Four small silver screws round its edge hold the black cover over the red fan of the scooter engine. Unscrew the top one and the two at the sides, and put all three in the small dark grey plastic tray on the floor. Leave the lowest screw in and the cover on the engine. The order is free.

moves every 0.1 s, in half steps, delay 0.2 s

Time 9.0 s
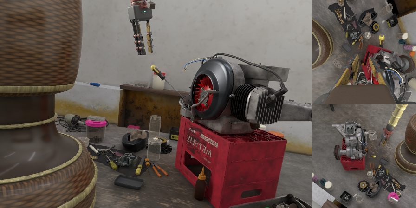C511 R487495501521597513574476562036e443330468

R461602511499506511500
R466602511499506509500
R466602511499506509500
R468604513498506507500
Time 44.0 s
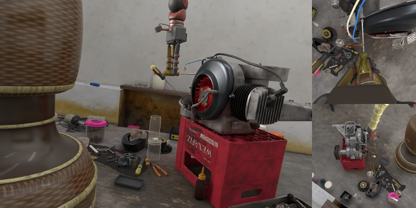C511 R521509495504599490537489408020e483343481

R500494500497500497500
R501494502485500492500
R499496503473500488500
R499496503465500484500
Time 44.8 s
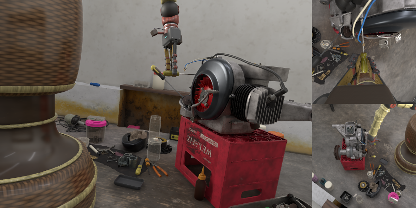C511 R521509495515592463534460415020e477350496

R501498502466498486500
R499498503468498485500
R501498502468498485500
R500498500466498486500
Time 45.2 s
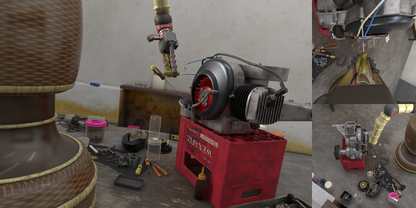C511 R521509495524577441528436428020e473361507

R500498500468500487500
R500498500480498492500
R500496500
hold
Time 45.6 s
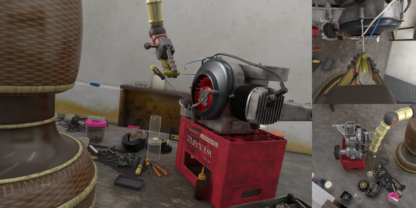C511 R521509496530559425522419445020e470374514

hold
R495496497
R488496496502500499500
R475496489507500502500
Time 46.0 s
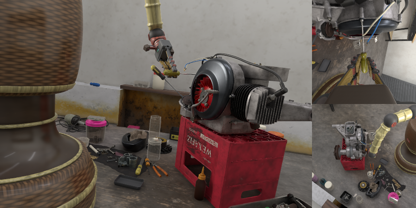C511 R521509496531558424522418446020e470374514

R463496485512500504500
R450496476520500508500
R443496473527500512500
R440496471534500514500
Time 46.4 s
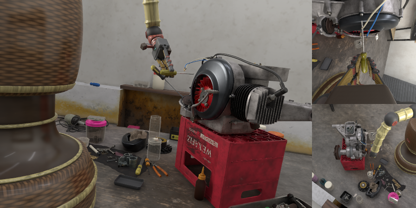C511 R515509494530563428523422441020e468366513

R438496472535502516500
R437498474535500516500
R440506478533496517500
R449524485525488517500
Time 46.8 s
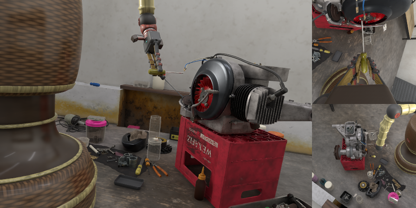C511 R502509488523581446530441425020e467349504

R460542499518480515500
R466560511511472513500
R470572516506466513500
R472576518504464511500
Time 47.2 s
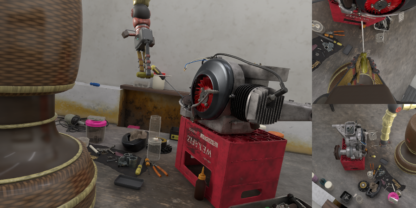C511 R492516486519591462545458421020e468350502

R473576519506464511500
R473574521506462511500
R475574519506462511500
R475576519506462511500
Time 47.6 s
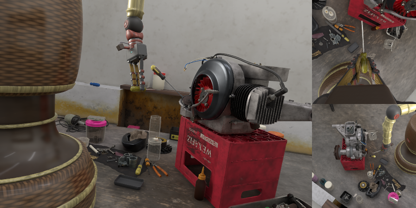C511 R486533491519593470567465435020e468365507

R473576521506462511500
R473576521505464509500
R475574521505464509500
R475574519506462511500
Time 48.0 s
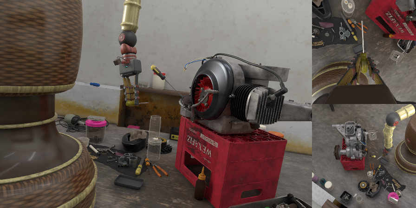C511 R480550495519596478585473456020e466381510

R475574521506462511500e510574518
R473576519506464511500
R473578521506462511500
R475576521506462511500
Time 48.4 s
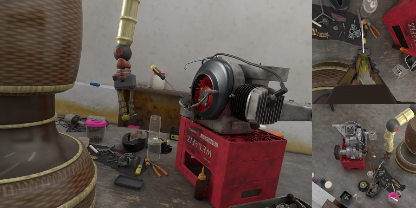C511 R474567499516598485596481480020e466396513

R475574521506464511500
R475574521506464511500
R475574521506462511500
R476574523506462511500
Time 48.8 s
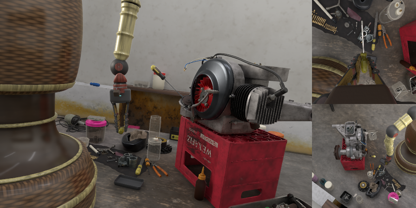C511 R469584504511599492599490506020e463413512

R475576521506464511500
R477574520506466511500
R480570517506468511500
R488564514506478506500
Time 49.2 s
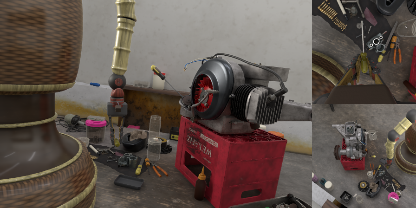C511 R463601508504600497594497533020e458429508

R493558511503488503500
R498554507503494501500
R501552504
R500550500
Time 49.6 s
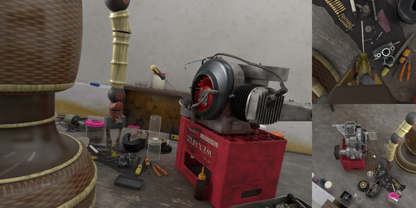C511 R460616511500600499589501546020e454443504

R501544502
R499532498
R502518499
R502506499
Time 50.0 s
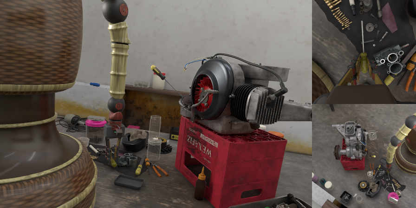C511 R460627511499600499588501547020e454454503

hold
hold
hold
hold
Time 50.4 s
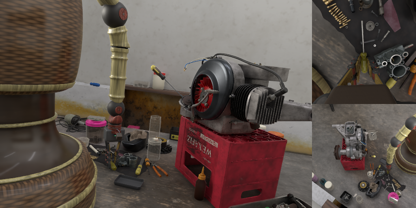C511 R460629511500600500588500547020e454455502

hold
hold
hold
hold
R500496500500500500511
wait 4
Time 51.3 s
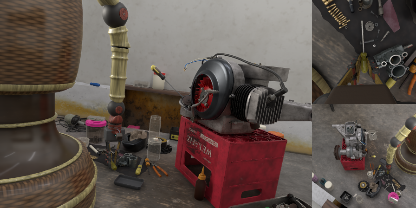C511 R460629511500600500588500547020e454455503

hold
hold
hold
hold
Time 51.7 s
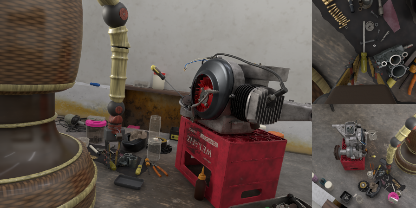C511 R460629511500600499588500547032e454455503

hold
R499490498
R499480498
R499464498
R500446500
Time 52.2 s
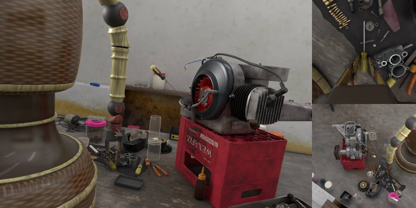C511 R460627511500600499588501547031e454453503

R500430494501502502500
R502420487498506507500
R507418477496510512500e546422506
R513418468494516519500e573424510
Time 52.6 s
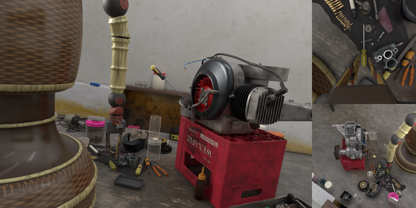C511 R461614510498600499589502545031e455440501

R518422458495522523540e588430492
R525424454496524527540e591438470
R527426453499524530540
R530426456501526529540
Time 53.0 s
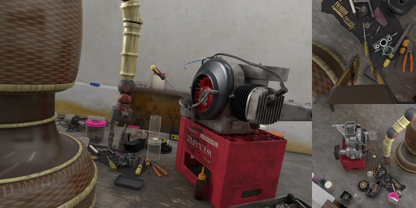C511 R465598502483598498593517532031e470425498

R530428456503526528540
R532430458507526529540
R535434459511526528540
R536436461514526525540
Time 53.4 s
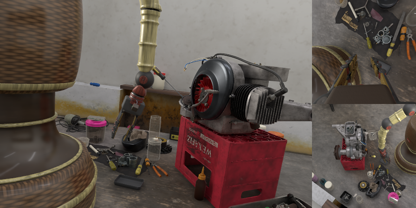C511 R472583494463593506592535515055e486414483

R536436463518526522540
R537438465519526519537
R537442467521526518500
R537446467524526515500
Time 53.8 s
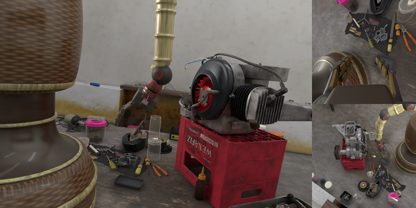C511 R479570486452584526587549503091e496408463

R537448467525528513500
R540448468527528510500
R540450468527528506500
R539452470527528504500
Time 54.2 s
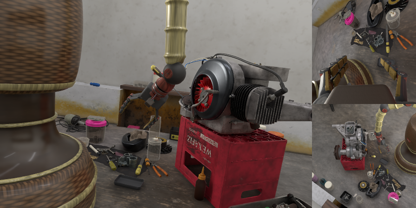C511 R486560480452574547582556496110e500406447

R539456470526528502500
R539458470527528499500
R539460470526528496500
R537462473525528494500
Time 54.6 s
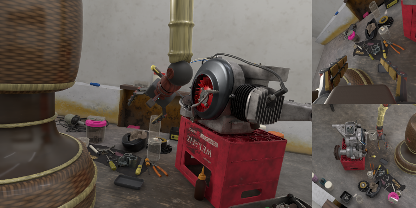C511 R496550473464560571580560490110e501405425

R537464473525528492500
R537466473526528489500
R537466473523528488500
R536468474523528488500
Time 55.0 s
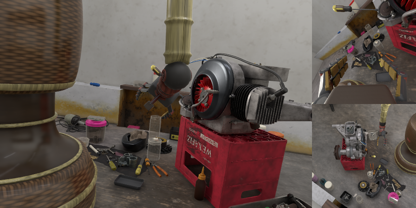C511 R505542467484547587580557484110e499406410

R538470475520530485500
R536472475520530483500
R536470474518530484500
R536472474517530482500
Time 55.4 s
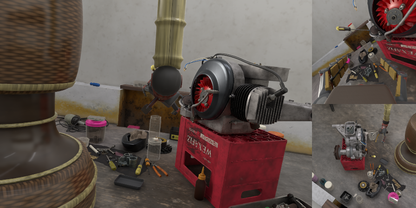C511 R513536462507533594582552475110e495409400

R534474474515530480500
R532476475515530480500
R532474475514530479500
R530476475511530477500
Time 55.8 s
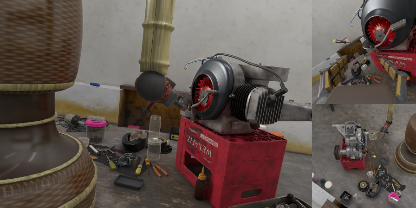C511 R521531456532520593581544462110e491413395

R530476475510532478500
R530476475508532479500
R530478475508532479500
R534478476505532477500
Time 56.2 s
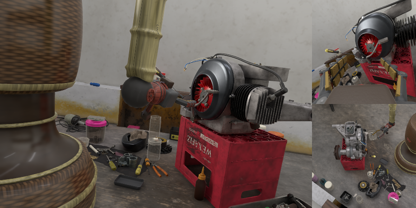C511 R528527450554507584577535447110e488417393

R526482483505524482500
R513490494
R502496499501504497500
hold
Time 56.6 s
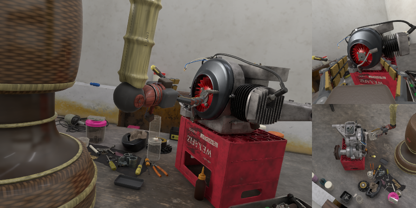C511 R533524447567498574571528436110e487421395

hold
R516490499500508494500
R537486498501516489500
R551488507501514489500
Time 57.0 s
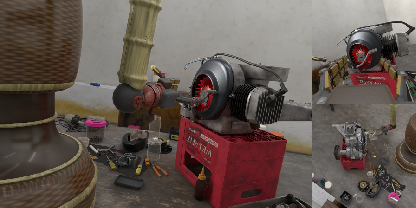C511 R535523447570496572570526433110e487421396

R556490515502508493500
R557492521
R557494526
R552494525500502500500
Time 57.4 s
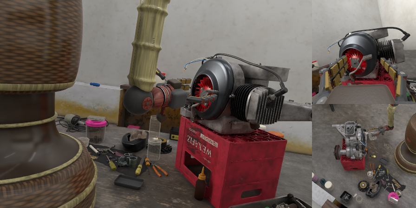C511 R546522449574492567567523429110e491423404

R543496522
R530496515
R518496509
R508496504
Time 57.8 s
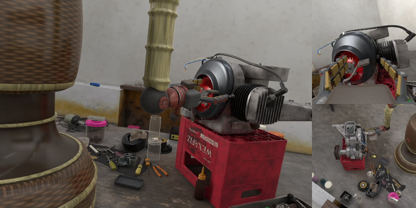C511 R556522454574492566566523429110e493423410

hold
hold
hold
hold
hold
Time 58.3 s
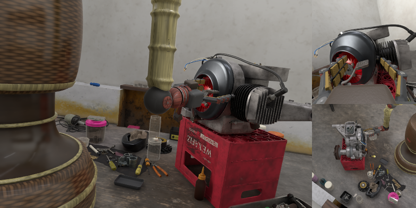C511 R557522454575492566566523428110e494423411

hold
R499496504
R499498509499500498500
R497498511
R497498511
R499496511
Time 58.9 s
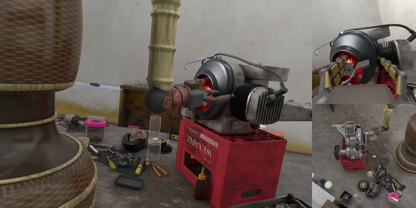C511 R557522456575492566566523428110e494424412

R499498511
R502496508
R506496504
R508496504
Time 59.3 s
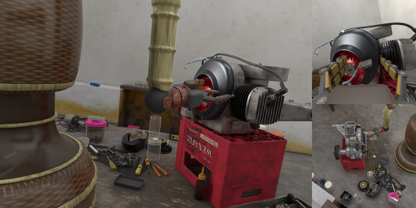C511 R558523458575492566566523428110e494424414

R506496504
R508496504
R508496504
R508496504
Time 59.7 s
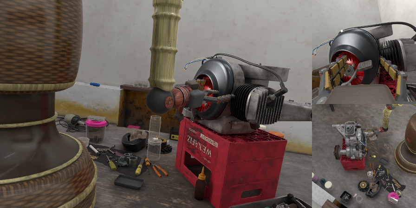C511 R560522459575492566566523428110e494424415

R498496501
hold
hold
hold
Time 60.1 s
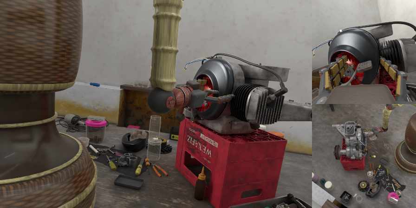C511 R560523459575492566566523428110e494424416

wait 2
R499496498
R499498492
R501500489
R504502494
R509502503
